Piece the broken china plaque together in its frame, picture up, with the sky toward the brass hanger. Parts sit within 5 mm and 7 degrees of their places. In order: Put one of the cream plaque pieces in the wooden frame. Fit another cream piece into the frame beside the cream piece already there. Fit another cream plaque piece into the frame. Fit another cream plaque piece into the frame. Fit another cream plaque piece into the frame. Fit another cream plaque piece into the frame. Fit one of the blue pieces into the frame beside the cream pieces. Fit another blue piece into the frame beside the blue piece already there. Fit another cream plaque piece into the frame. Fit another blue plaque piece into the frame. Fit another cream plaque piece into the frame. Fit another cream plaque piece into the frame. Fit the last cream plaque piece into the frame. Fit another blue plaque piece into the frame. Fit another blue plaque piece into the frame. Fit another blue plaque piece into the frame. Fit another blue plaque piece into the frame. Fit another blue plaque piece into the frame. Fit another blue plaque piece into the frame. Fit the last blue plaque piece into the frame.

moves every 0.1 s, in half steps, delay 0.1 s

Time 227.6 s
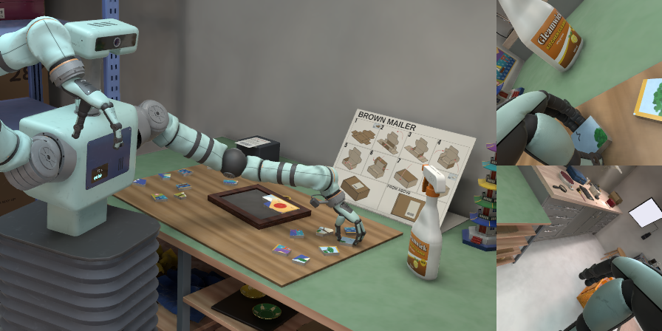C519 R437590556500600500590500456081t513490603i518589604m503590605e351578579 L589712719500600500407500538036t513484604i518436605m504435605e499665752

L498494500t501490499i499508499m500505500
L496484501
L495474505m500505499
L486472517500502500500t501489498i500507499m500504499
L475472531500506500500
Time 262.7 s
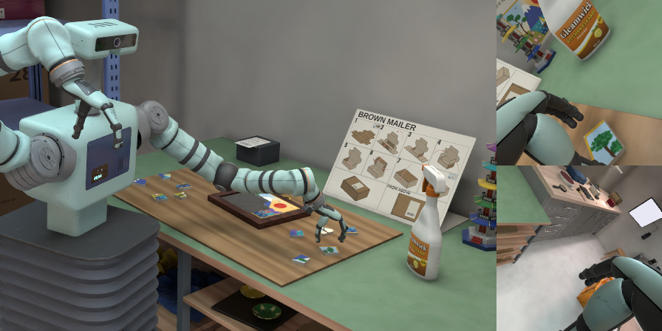C519 R437590556500600500590500456081t513490603i518589604m503590605e351578579 L573704701500600501403500477058t512495605i518425606m503426605e494674744

hold
hold
L500512502
L502526502
L500526502498500500500
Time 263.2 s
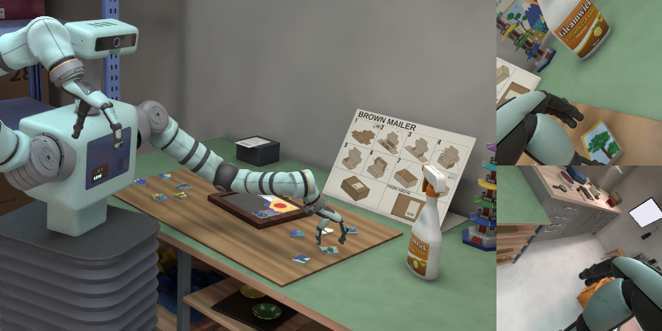C519 R437590556500600500590500456081t513490603i518589604m503590605e351578579 L574707701500600501403500478058t512495605i518425606m503426605e494675744

L500522502t500498500i500501500m500503500
L498514502t500492500i500507500m500508500
L498504502t500490500i500510500m500510500
Lt500496500i500509500m500505500
Lt500502500i500504500m500499500
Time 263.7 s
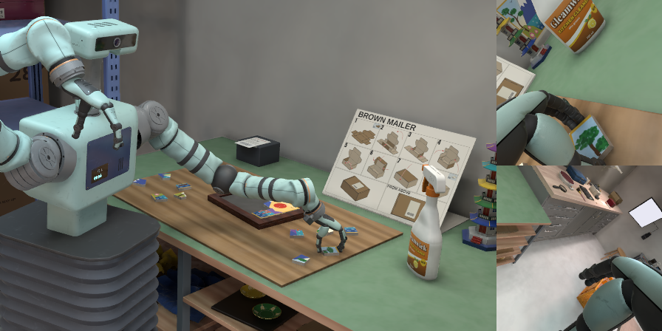C519 R437590556500600500590500456081t513490603i518589604m503590605e351578579 L574711701500600500403500478047t512491605i518432606m503431606e493676744

Lt500497500i500501500m500501500
Lt501491499i500502499m500503499
L500496502t501486499i500504499m500504499
L498486502t501488499i500506499
L495474505t500488499i500507499m500506499
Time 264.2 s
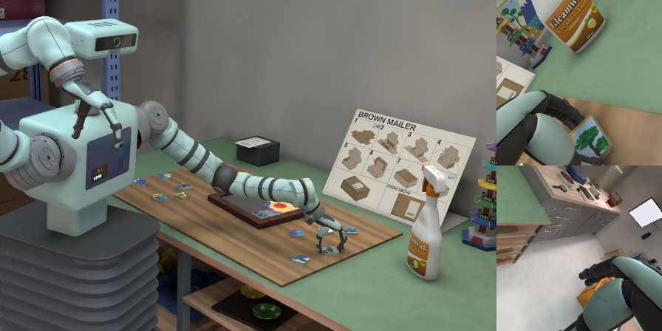C519 R437590556500600500590500456081t513490603i518589604m503590605e351578579 L574711702500600500403500478046t513490604i518432605m503431605e493676744

L490470520500498500500
L480474539500496500500
L467478558500492500500
L459478575500488500500
L455482587500488502500
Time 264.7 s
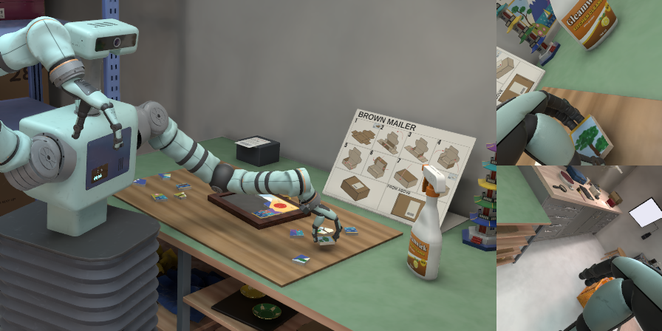C519 R437590556500600500590500456081t513490603i518589604m503590605e351578579 L568705711501600500404501473046t513490605i518433605m503432605e488678754

L452484592500486502500
L449486594502486500500
L449488595502486500500e451502565
L451492596500486502500
L451492596500486502500
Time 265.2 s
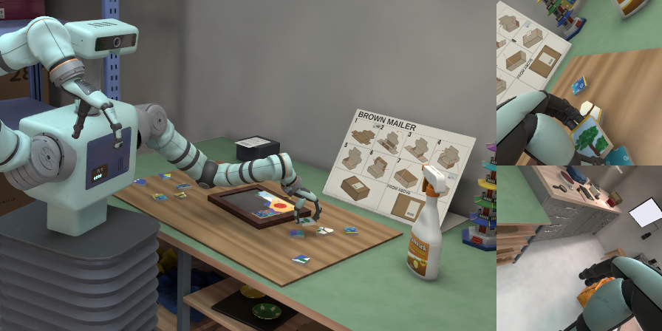C519 R437590556500600500590500456081t513490603i518589604m503590605e351578579 L555701737501600500408500461046t513490605i518433605m503432605e474680772

L449492594502486500500
L449494594502486500500
L449496595500486502500
L449496595500486500500
L449496594502486498500
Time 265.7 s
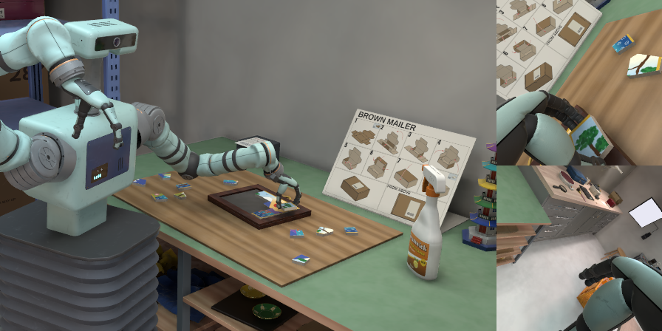C519 R437590556500600500590500456081t513490603i518589604m503590605e351578579 L543700760500600499413500451046t513490605i518433605m503432605e461679784

L449496594505486497500
L448498593505486495500
L448500591505486495500
L450500592506486493500
L450502590508486493500
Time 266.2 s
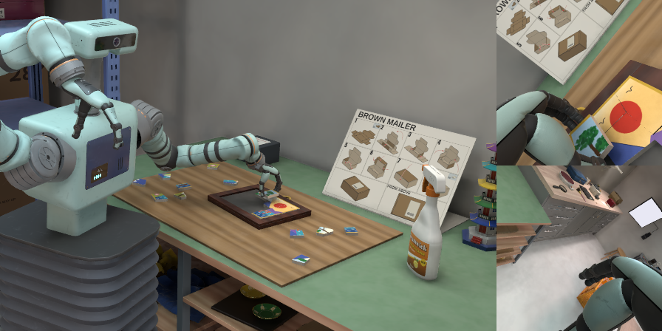C519 R437590556500600500590500456081t513490603i518589604m503590605e351578579 L530700786504600502420504440046t513490605i518433605m503432605e440676794

L456504581505488495500
L464506566505490497500
L474508546502492498500
L484510529
L493504515502498500500
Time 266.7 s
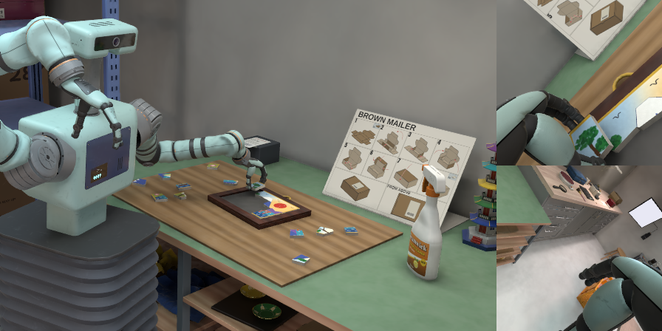C519 R437590556500600500590499456081t513490603i518589604m503590605e351578579 L519702806508599506427510432046t513490605i518433605m503432605e426674796

hold
hold
hold
hold
L500498498
hold
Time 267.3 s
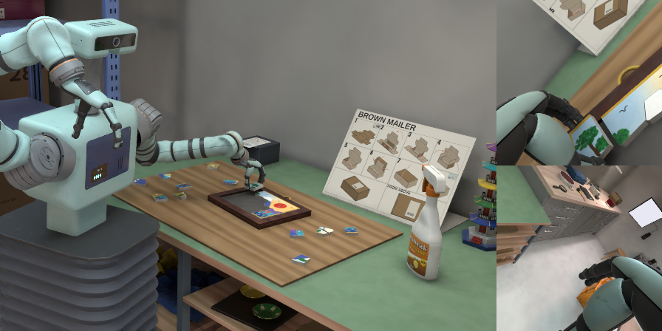C519 R437590556500600500590500456081t513490603i518589604m503590605e351578579 L519703808508599507428511432046t513490605i518433605m503432605e425674796

L500496498
Le501494504
hold
hold
L500504500502502502500
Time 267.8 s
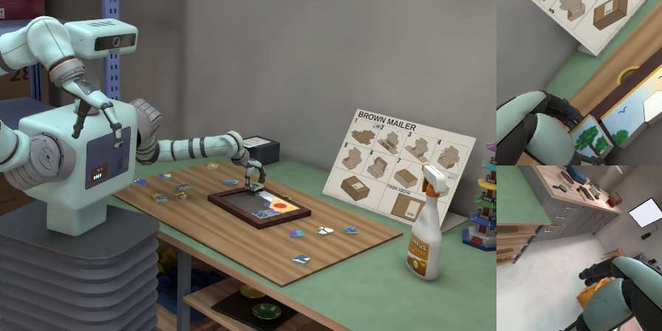C519 R437590556500600500590500456081t513490603i518589604m503590605e351578579 L519703808508599507428511432046t513490605i518433605m503432605e425673796

L502512500503504503500
L502512500502504502500
L500510500
L500506500
L500502500
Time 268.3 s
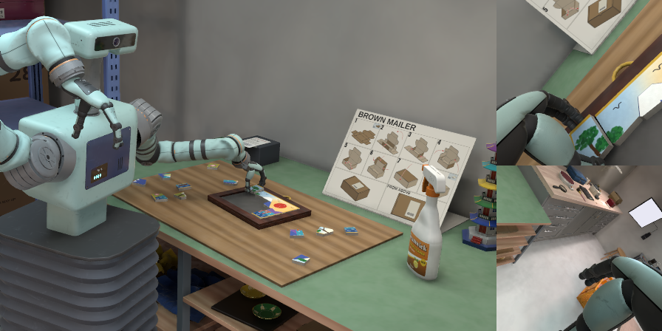C519 R437590556500600500590500456081t513490603i518589604m503590605e351578579 L519706808506599508426510434046t513490605i518433605m503432605e425674796

hold
L500498500t500491499i500505500m501504499
Lt500497500i500502500m500501500
Lt500501500i500499500m500499500
L500496500t500501500i500499500m500499500
